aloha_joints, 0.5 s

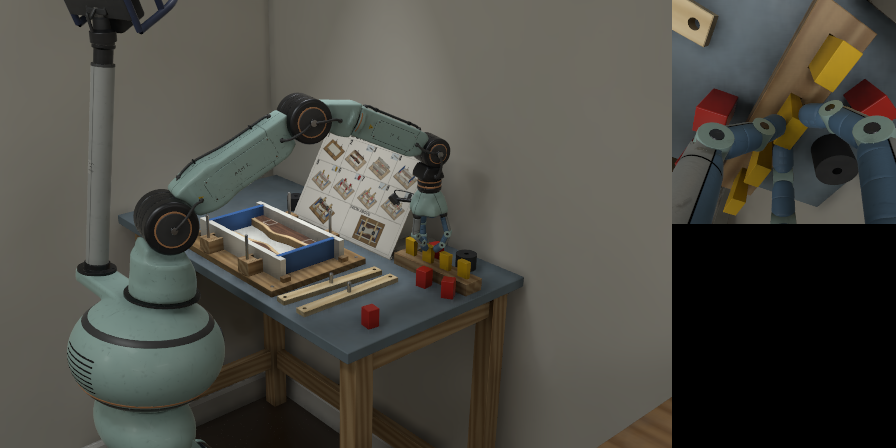R joints 16 46 61 2 64 -16, 604 -177 77, 1 0 -100, 100 -2 1, 19, tips 0 -7 145, 20 10 146, -20 11 146. Torso joints 270. Base. Camera -866 -1520 931, 61 70 -37, 75 -66 0
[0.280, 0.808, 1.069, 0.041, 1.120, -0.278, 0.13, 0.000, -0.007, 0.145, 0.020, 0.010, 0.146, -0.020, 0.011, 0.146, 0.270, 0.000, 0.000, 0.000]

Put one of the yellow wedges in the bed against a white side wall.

[0.277, 0.753, 1.042, 0.039, 1.202, -0.272, 0.03, 0.000, 0.010, 0.134, -0.007, -0.003, 0.130, 0.007, -0.002, 0.130, 0.270, 0.000, 0.000, 0.000]
